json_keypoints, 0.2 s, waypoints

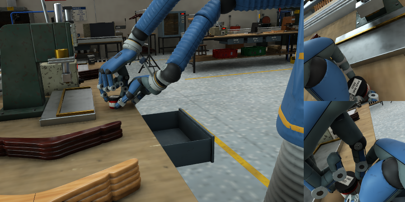R 860 136 205, 63 45 -63, 57 -82 0, 25, tips 27 42 198, 27 113 199, 11 73 101, -18 69 90. L 875 143 242, 0 0 -100, -44 -90 0, 31, tips 26 -37 198, 26 -118 199, 11 -70 113, -18 -65 101. Camera 87 1095 563, 50 -82 -28, -86 -51 -5
{"right": {"points": [784.1, 82.5, 280.6, 847.4, 154.4, 205.0, 873.0, 117.9, 204.9], "thumb": [27.5, 42.1, 197.6], "index": [27.2, 112.7, 199.4], "middle": [10.9, 72.5, 100.9], "ring": [-18.5, 69.2, 90.2]}, "left": {"points": [875.5, 142.6, 362.0, 863.7, 120.4, 242.0, 886.1, 166.1, 242.1], "thumb": [26.2, -37.2, 197.6], "index": [26.4, -118.2, 199.3], "middle": [10.7, -69.7, 113.3], "ring": [-18.3, -64.6, 100.7]}}

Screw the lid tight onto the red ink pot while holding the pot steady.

{"right": {"points": [783.6, 83.4, 280.9, 850.9, 149.3, 205.0, 868.5, 124.2, 205.0], "thumb": [29.9, 71.1, 189.6], "index": [31.7, 82.7, 191.4], "middle": [11.0, 71.6, 101.7], "ring": [-18.4, 68.3, 90.1]}, "left": {"points": [874.8, 142.7, 361.1, 858.1, 135.5, 241.1, 891.4, 151.1, 241.2], "thumb": [28.5, -62.0, 192.1], "index": [30.1, -92.2, 194.4], "middle": [10.7, -69.8, 104.8], "ring": [-18.3, -65.8, 93.5]}}
